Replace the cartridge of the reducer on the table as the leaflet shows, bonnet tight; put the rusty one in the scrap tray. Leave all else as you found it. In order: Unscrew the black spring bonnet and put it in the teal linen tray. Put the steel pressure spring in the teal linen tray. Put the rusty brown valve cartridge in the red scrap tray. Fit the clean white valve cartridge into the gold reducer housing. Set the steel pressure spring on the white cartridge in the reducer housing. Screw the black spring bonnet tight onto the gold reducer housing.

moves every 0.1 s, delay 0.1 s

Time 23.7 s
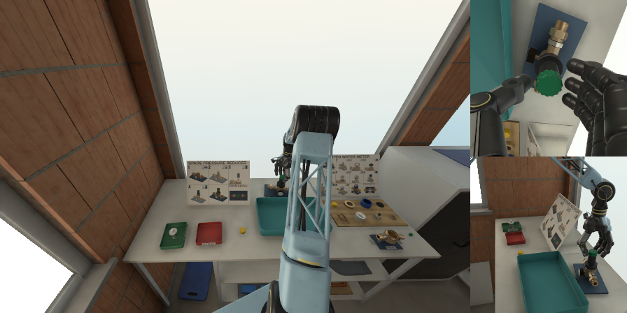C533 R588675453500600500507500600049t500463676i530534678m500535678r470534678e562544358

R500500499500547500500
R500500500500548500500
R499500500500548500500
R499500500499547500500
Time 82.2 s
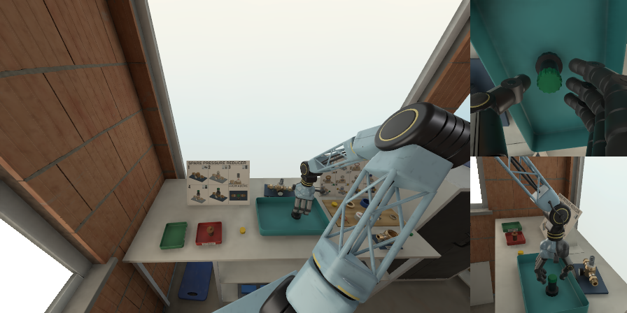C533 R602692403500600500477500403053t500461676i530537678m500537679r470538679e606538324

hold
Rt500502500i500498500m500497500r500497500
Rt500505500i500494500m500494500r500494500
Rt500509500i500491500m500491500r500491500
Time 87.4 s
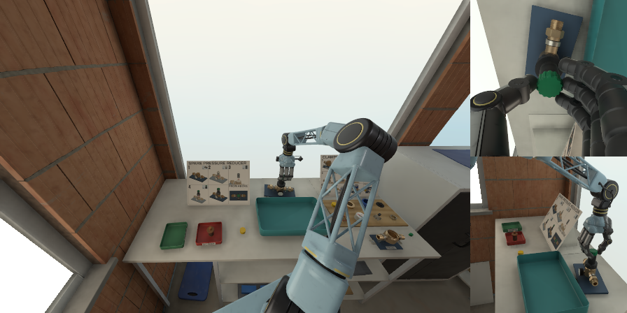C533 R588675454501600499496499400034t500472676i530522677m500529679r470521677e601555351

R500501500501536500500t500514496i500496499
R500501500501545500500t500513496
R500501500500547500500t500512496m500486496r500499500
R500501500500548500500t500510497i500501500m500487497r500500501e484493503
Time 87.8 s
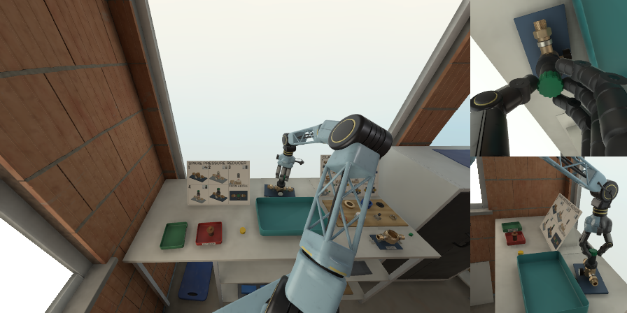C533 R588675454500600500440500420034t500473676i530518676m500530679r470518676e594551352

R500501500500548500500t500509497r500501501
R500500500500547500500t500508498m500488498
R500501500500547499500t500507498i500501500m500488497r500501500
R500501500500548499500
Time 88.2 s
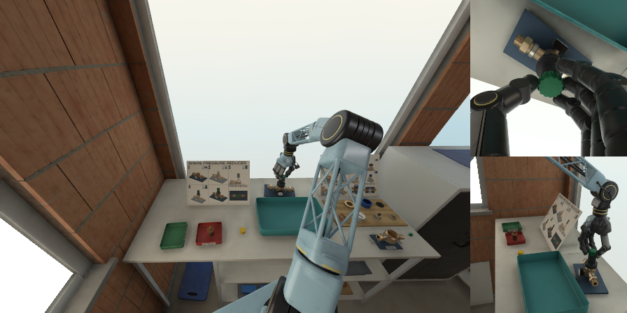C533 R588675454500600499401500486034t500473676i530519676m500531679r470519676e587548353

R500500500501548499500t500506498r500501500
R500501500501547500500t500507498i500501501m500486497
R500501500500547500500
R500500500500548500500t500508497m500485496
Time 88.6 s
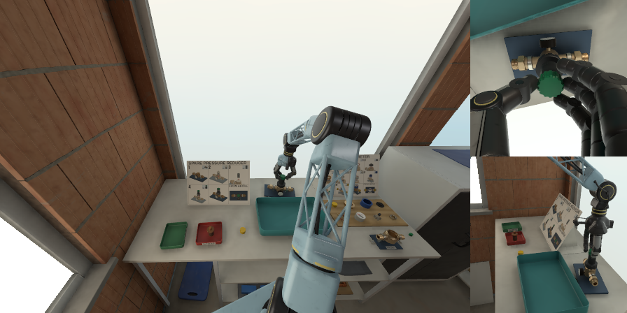C533 R588675453500600500411500546034t500473676i530520677m500530679r470520676e579546355

R500501500500548499500t500508498i500499500
R500501500500548499500m500486497
R500501501500548500500
R500501500500547500500
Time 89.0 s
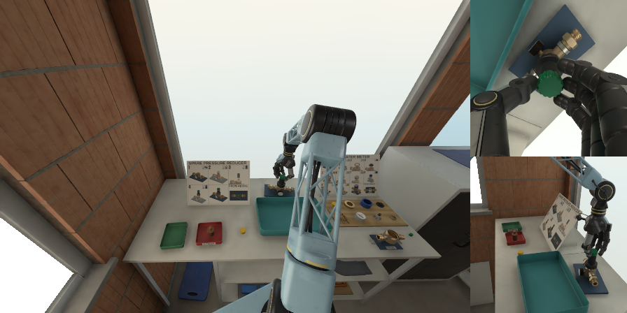C533 R588675453500600500463500593034t500472676i530520677m500530679r470520676e570544356

R500501500500547500500
R500501500499548500500t500508498i500501500m500489497
R500501500499548500500t500507498r500501500
R500501500500547500500
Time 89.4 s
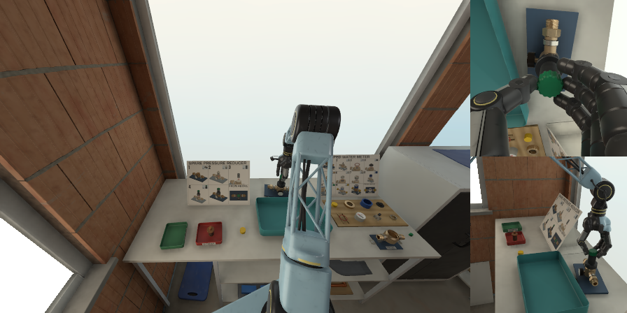C533 R587675453500600500532500595034t500472676i530520677m500530679r470520676e562544358

R500501500500547500500m500488497
R500501500500548500500t500508498m500487497e485503505
R500501500500548500500r500499500
R500501500500547500500i500499500
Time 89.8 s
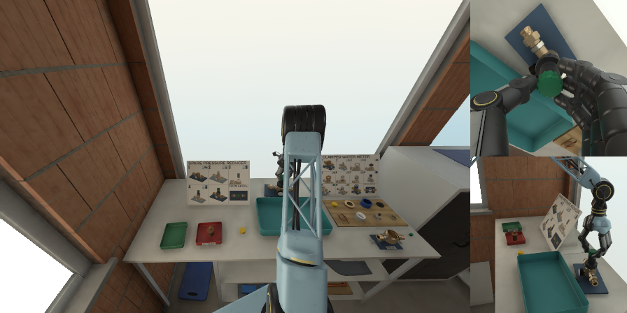C533 R587675453501600501586499551034t500472676i530520677m500530679r470520677e554544360

R500501500499547501500t500509497
R500501500499548501500
R500501500500548500500t500508498m500488497
R500501501500547500500
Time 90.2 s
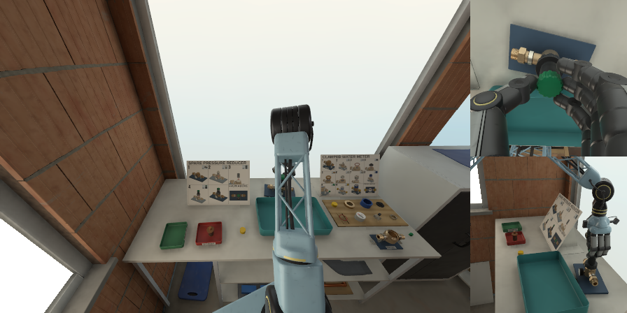C533 R587675454500600500598500482034t500472676i530520677m500529679r470520676e546546362

R500501501500547500500
R500501501499547501500t500507498i500501500m500489497r500501500
R500501501500547501500
R500501501500548500500
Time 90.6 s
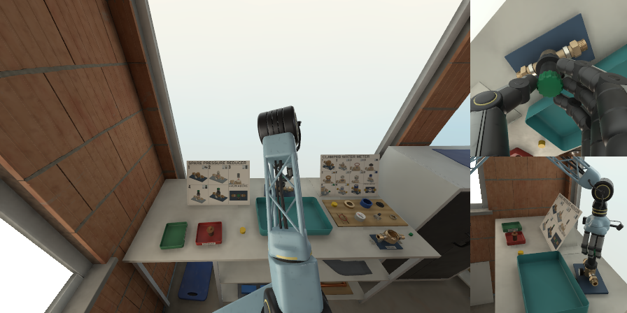C533 R588675454500600500564500423035t500472676i530520677m500530679r470520676e539549365

R500501500500548500500m500488497
R500501501500547500500
R501501501500547501500t500508498m500487497r500499500
R500502501500547501500t500509497i500499500
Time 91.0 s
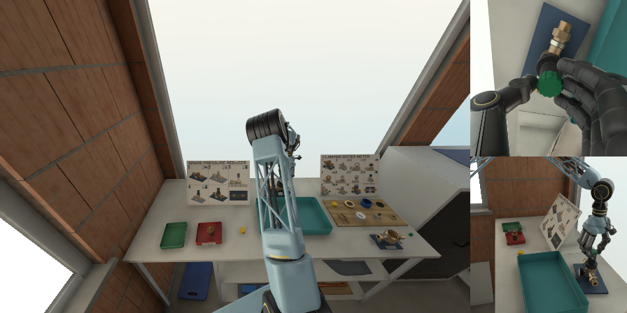C533 R588675454500600500498500400034t500472676i530520677m500530679r470520677e531553368

R500501501500547500500
R500501500499537500500t500504499m500493499
R499499500500518500500t500499500i500501500m500499500r500501500
R499498500m500501500
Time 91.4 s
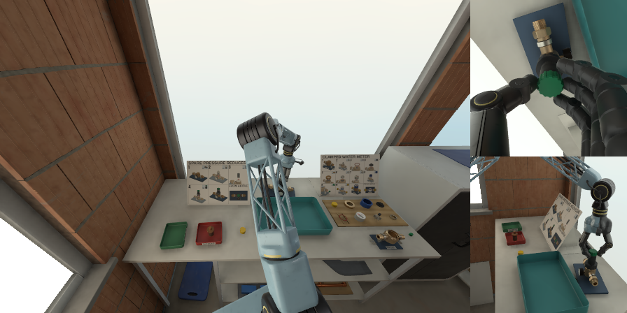C533 R589675453500600500449500414036t500472676i530520677m500531679r470520676e525557369

R499498499500500500500t500499500i500502500r500502500
R499499499500489500500t500499500i500502500r500502500
R499499500500470500500t500499500i500502500m500501500r500503500
R500499499500457500500t500495500i500506500m500504500r500506500
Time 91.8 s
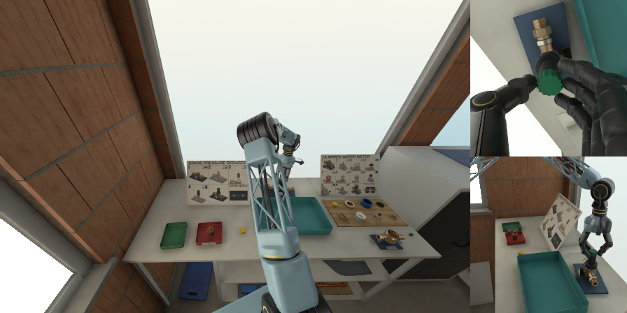C533 R588674453500600500467500406039t500470676i530522677m500532679r470522677e527555368

R500499500500453500500t500491500i500511501m500507500r500511501
R500500500501452499500i500511501m500505499r500510501
R500499500501452500500t500496500m500501499r500507501
R499499499500453500500r500504501
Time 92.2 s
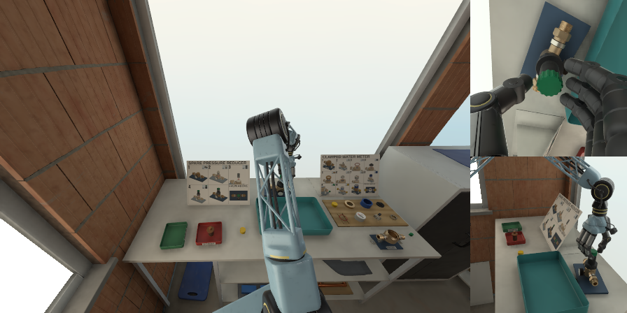C533 R588674453500600500545500410051t500462676i530533678m500537678r470533678e535551366

R500500500500453500500t500501500m500498500
R500500500500452500500m500498500
R500500499501452500500
R500499500501453500500
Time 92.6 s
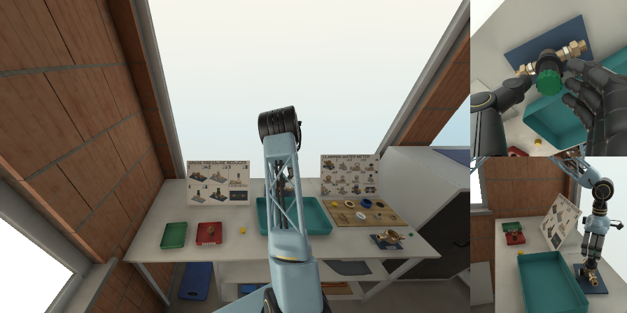C533 R588675453500600500589500454049t500463676i530534678m500535678r470534678e543547363

R500499499500453500500
R500500500500453500500
R500500500500453500500
R500499500500453500500
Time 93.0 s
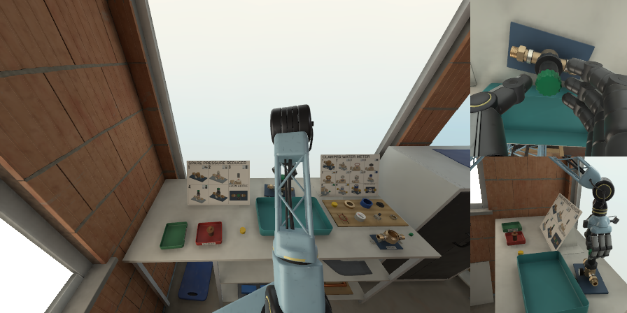C533 R588674453500600500598500522049t500463676i530534678m500535678r470534678e550546361

R500499499501453500500
R500500499501453500500
R500500499500453500500
R500500500500453500500
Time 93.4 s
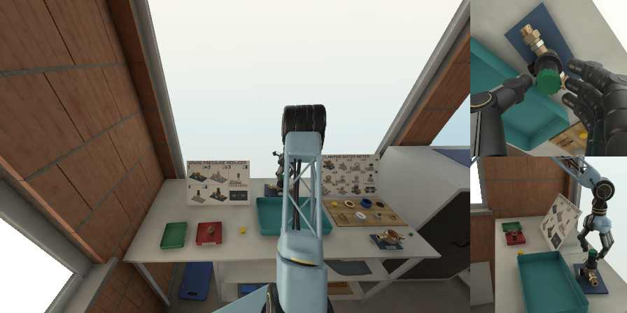C533 R588674453500600500560500580049t500463676i530534678m500535678r470534678e558544359

R500500500500452500500
R501500499500452500500e522500495
R500500500500453500500
R501500500500453500500
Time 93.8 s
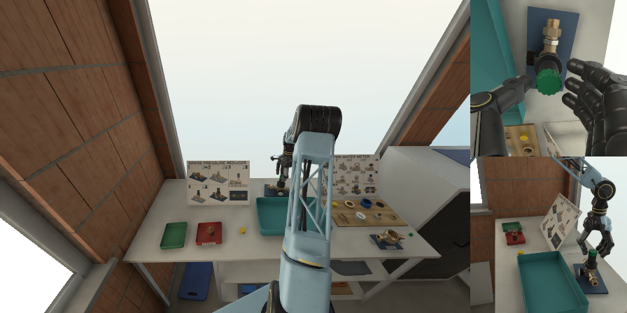C533 R588674453500600500493500600049t500463676i530534678m500535678r470534678e567544357

R500500500500453500500
R500500500500453500500
R500500500500453500500
R500500500500452500500
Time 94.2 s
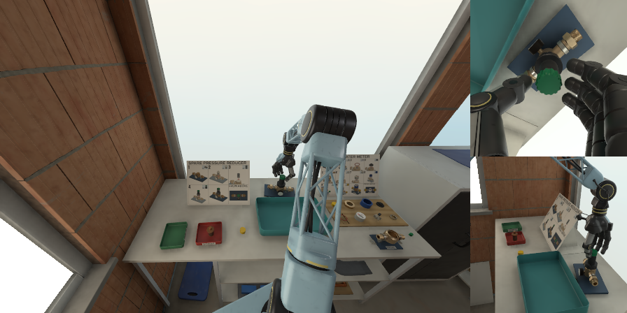C533 R588674454500600500430500571049t500463676i530534678m500535678r470534678e574545355

R500500500500452500500
R500500500500453500500
R500500500500453500500
R500500500500453500500
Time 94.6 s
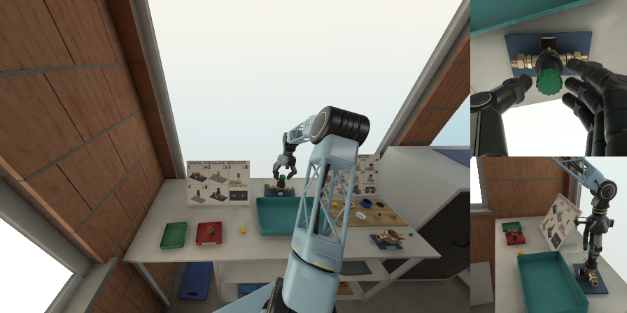C533 R588674454500600500400500508049t500463676i530534678m500535678r470534678e582546354

R500500500500453500500e522506496
R500500500500453500500
R500500500500453500500
R500500500500453500500
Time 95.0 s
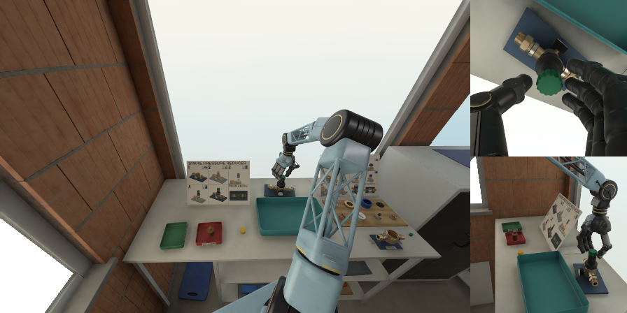C533 R588675454501600500419500442049t500463676i530534678m500535678r470534678e591549352

R500500500500452500500
R500500500500452500500
R499500500500453500500
R499501500500458500500t500503500i500498500m500498500r500498500
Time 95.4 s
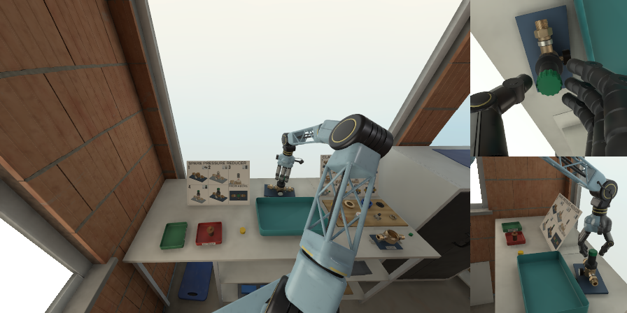C533 R588675454501600500476500403049t500463676i530534678m500535678r470534678e599553351

R500501500500474501500t500506500i500495500m500494500r500495500
Ri500492500m500491500r500495500
R500501501500499500500t500506500i500495500m500495500r500495500
Rt500506500i500495500m500499500r500495500
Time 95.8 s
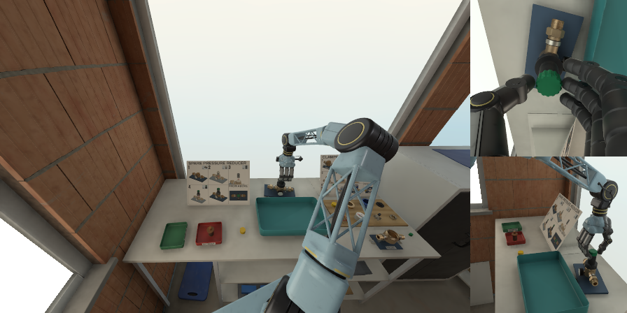C533 R588675454500600500500500400037t500469676i530527678m500530678r470529678e601555351

Rt500505500m500501500r500495500
R500500500t500505498m500495499r500498499
R500500500500505500500t500513495i500495498m500490497r500495498
R500500500500522500500t500520492i500491497m500485496r500492497
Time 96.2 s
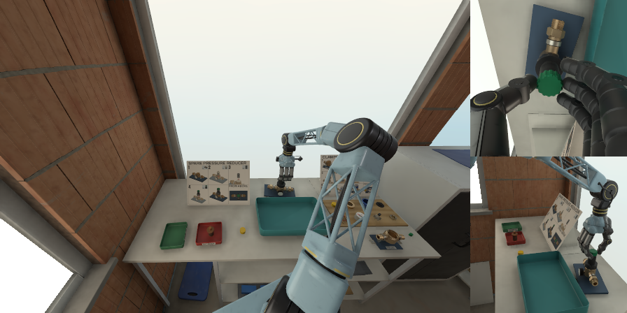C533 R588675454500600500497500400035t500472676i530524677m500530678r470525677e601555351

R501500500500539500500
R501500500500547500500t500519493i500494498m500484496r500494498e485492502
R500500499500548500500i500497500m500483496r500497500
R500500499500548500500t500516494i500499500r500499500
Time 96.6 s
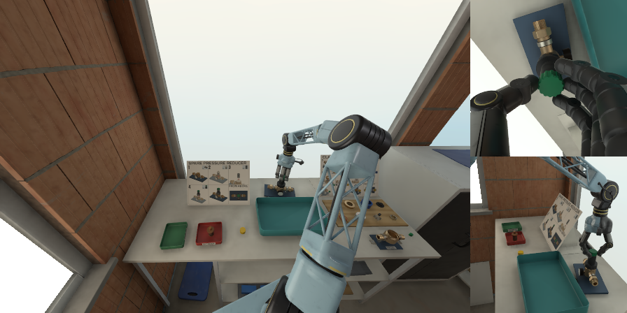C533 R588675454500600499438499421033t500475675i530516675m500531678r470517675e595552352

R500500499501548499500t500514496i500501501m500485497r500501501
R500500499501548499500t500512497i500502501m500487498r500502501
R499500499500547500500t500510497i500503501
R499500499500547500500t500508497i500503501m500488498r500503501
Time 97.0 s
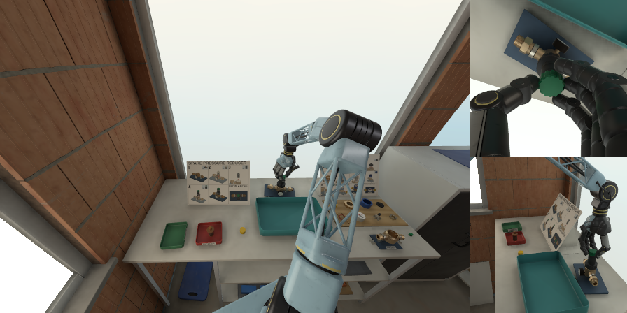C533 R589675454500600500402500480034t500474676i530517676m500532679r470518676e587548353

R499500499500547499500t500506498i500503501m500489498r500503501
R499500500500548499500t500505498i500503501m500490498r500504501
R499500500500548500500
R500500500500547500500m500489497
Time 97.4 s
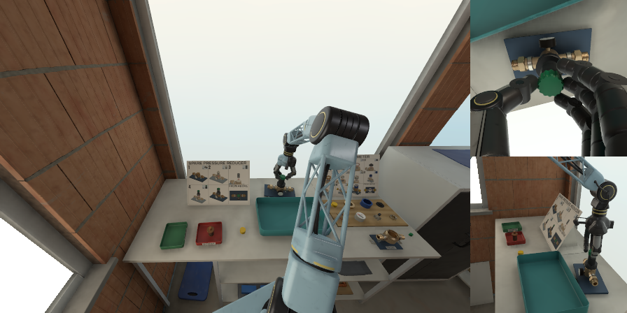C533 R588675453500600500413500549035t500473676i530520677m500531679r470522677e578546355

R500500500500547499500t500509498i500500499r500499500
R499500500500548499500t500511497i500499500m500488497
R499500500500548500500t500512496i500498499m500487497r500498499
R500500500500548500500
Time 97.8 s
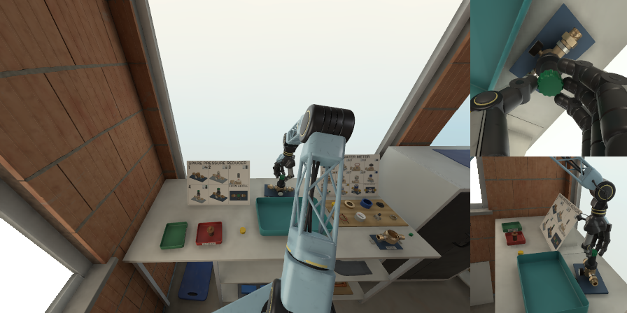C533 R588675453500600500466500594034t500473676i530520676m500530678r470521677e569544356

R500500500500547500500t500510497i500499500m500488497
R499500501500547500500
R500500501499548500500e484501505
R500500501499548500500
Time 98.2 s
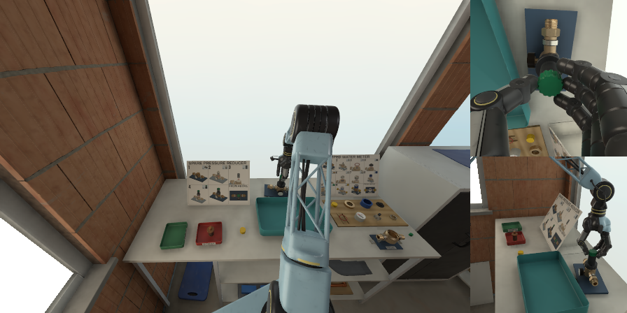C533 R588675453500600500535500594034t500473676i530519676m500530678r470520676e562544358

R500501501500547500500i500501500r500501500
R500500501500547500500t500509497
R500500501500548500500
R500501501500548500500
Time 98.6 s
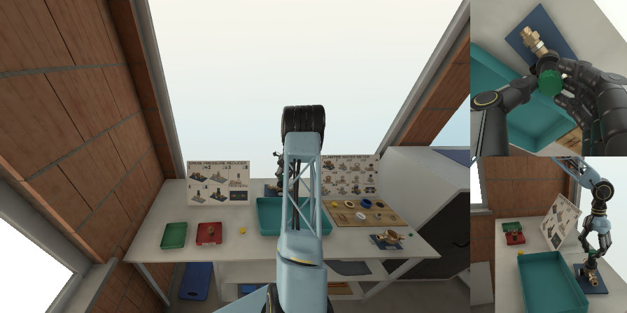C533 R587675453500600500588500548034t500473676i530520676m500530678r470521676e554545360

R500501501500547500500t500511497
R500501501499547500500
R500500501499548500500t500512496i500499500m500487497r500499500
R500501501500548500500
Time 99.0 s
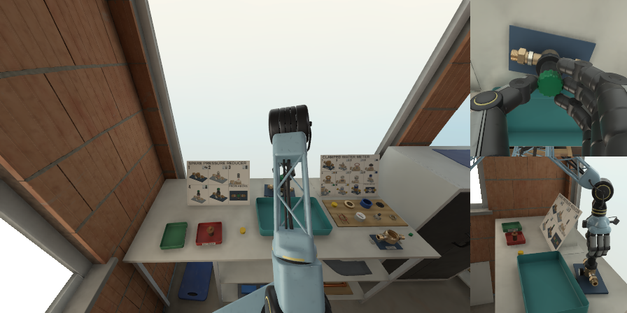C533 R587675453501600500598499479034t500473676i530520676m500530678r470521676e545547363

R501501501500547500500
R501501501500547501500t500510497m500487497
R501501501500548501500
R501501500500548500500
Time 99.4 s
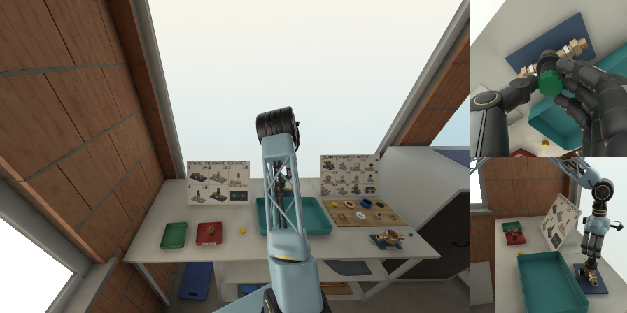C533 R588676454500600500561500420034t500473676i530519676m500530678r470520676e538550365

R501501500500547500500
R501501500500547500500
R501501500500547501500t500509497i500501500m500488497r500501500
R501501500500548501500
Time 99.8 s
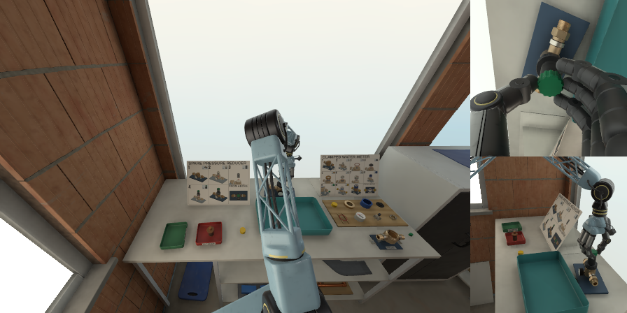C533 R588676454500600500495500400034t500473676i530519676m500531678r470520676e530554368

R501501500500547500500t500508498m500489498
R500500500500533500500t500503499m500495499
R499500500500514500500t500499500i500499500m500499500r500499500
R500499499500503500500i500501500m500501500r500501500
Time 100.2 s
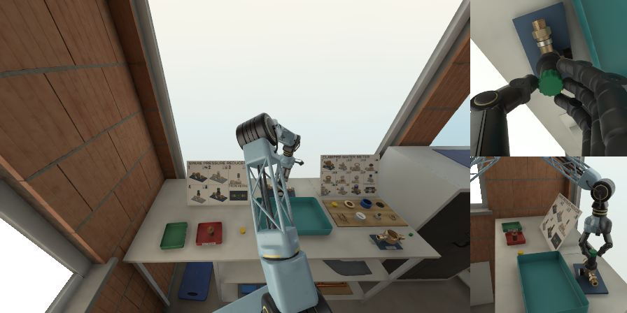C533 R589675454500600500449500414036t500472676i530520676m500531679r470521676e525557370

R499499499t500499500
R499499499500486500500m500501500
R499500499500466500500t500498500i500502500m500502500r500502500
R500500499500455500500t500495500i500507501m500505500r500507501
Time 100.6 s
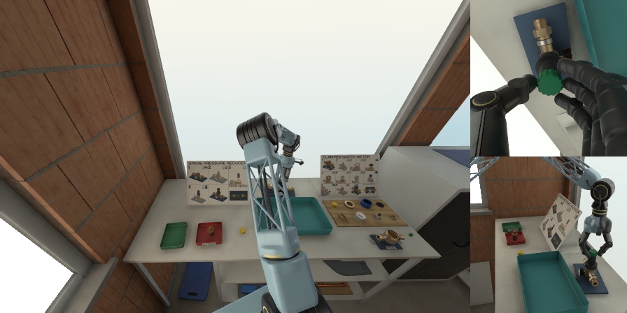C533 R588675453500600500470500405039t500470676i530521676m500533679r470522676e527555369

R499499500501453500500t500491499i500512501m500506499r500511501
R500499500501452500500i500511501m500503499r500510501
R500499500500452499500t500496500r500507501
R500500500500453499500m500498500
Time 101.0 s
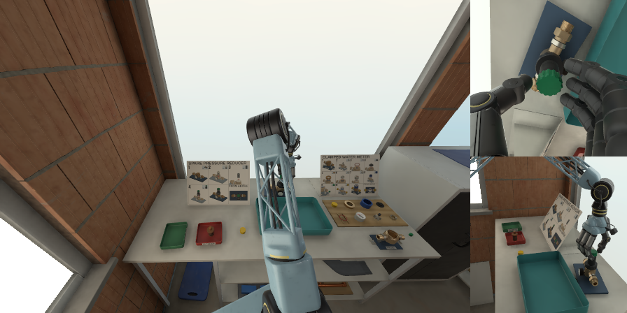C533 R588675454501600500547499412052t500462676i530533678m500537678r470533677e535551366

R499500500500453500500t500501500i500502500
R500499499500453500500t500501500m500498500
R500499499501453500500
R500500500500452500500m500499500
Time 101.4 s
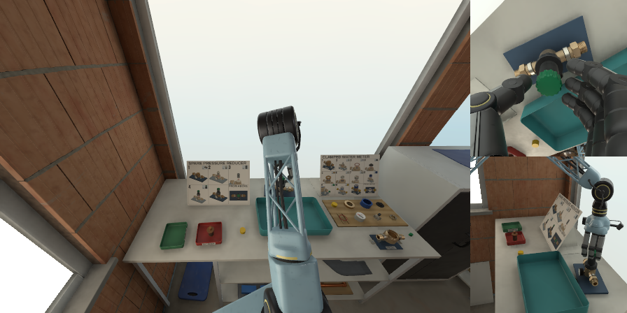C533 R588675453501600500590499456049t500463676i530534678m500535678r470534678e542548363

R500499500500452500500
R500500500500453500500
R500500499500453500500
R500500499500453500500
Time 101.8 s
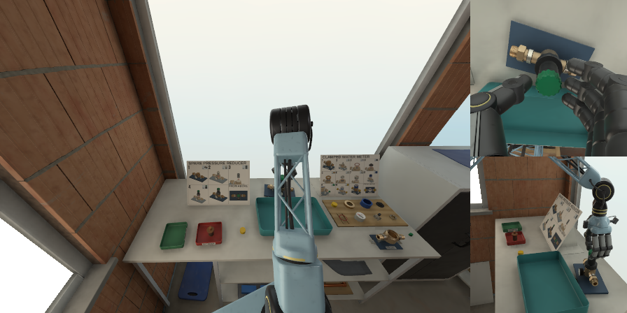C533 R588675453501600500597499525049t500463676i530534678m500535678r470534678e550546362

R500499499500453500500
R500499499500453500500
R500500500500453500500
R501501500500453500500e523499494
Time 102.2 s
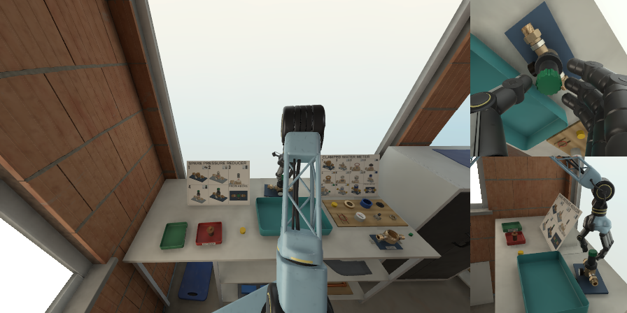C533 R588675453501600500558500582049t500463676i530534678m500535678r470534678e558545359

R501500500500452500500
R501499499500452500500
R500499500500453500500
R500500500500453500500
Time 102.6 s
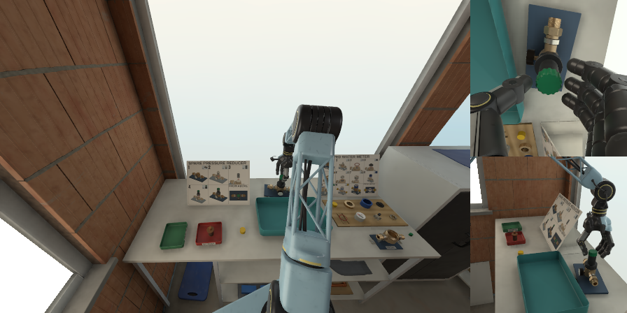C533 R588675453501600500490500599049t500463676i530534678m500535678r470534678e567544357

R500500500500453500500
R500500500500453500500
R500500500500453500500
R500501500500453500500
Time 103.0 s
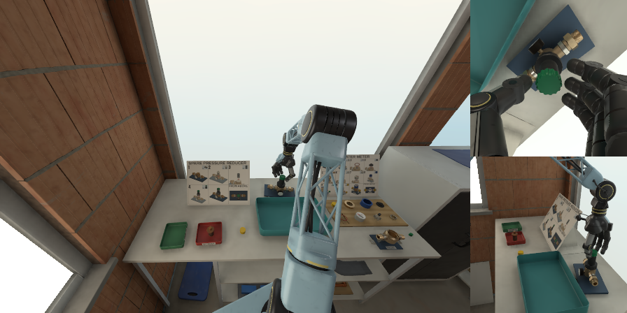C533 R588675453501600500428500569049t500463676i530534678m500535678r470534678e575545355

R500500500499453500500
R500500500499452500500
R500500500500452500500
R501500500500453500500
